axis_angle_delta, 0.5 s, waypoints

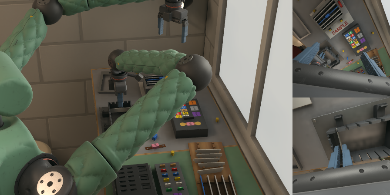R 707 138 62, 0 0 -100, -64 -77 0, 8. L 916 33 340, 0 0 -100, 0 -100 0, 110. Base. Camera -450 -1016 1127, 64 55 -54, 66 -75 1

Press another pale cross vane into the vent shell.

right position: 0.6 -9.3 4.5; rotation: -0.01 -0.08 -1.00 1.5; gripper: 1.2
left position: -0.1 -0.1 0.0
base: 0.0 0.0 0.0
